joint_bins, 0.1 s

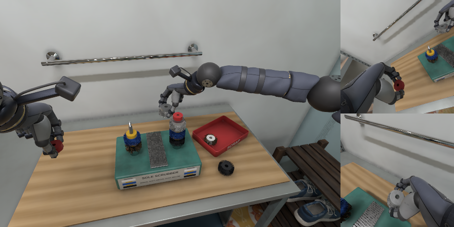R joints 93 7 -90 66 -108 52 -110, 672 120 177, -4 44 -90, 100 9 0, 48, tips 15 15 124, 24 77 125, 6 79 125, -10 43 56, -22 42 51. L joints 118 86 -90 112 84 -83 29, 467 430 284, 0 0 -100, -100 -6 0, 25, tips 16 -26 124, 24 -66 125, 6 -66 125, -10 -43 56, -22 -42 51. Torso joints 622. Base. Camera 131 268 576, 77 -23 -60, -29 -96 0

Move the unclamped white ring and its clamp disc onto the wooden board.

123 132 126 125 125 123 128 88 128 128 128 128 128 128 128 128 128 128 128 128 128 128 128 128 128 128 128 128 128 128 27 128 128 128 128 128 128 128 128 128 128 128 128 128 128 128 128 128 128 128
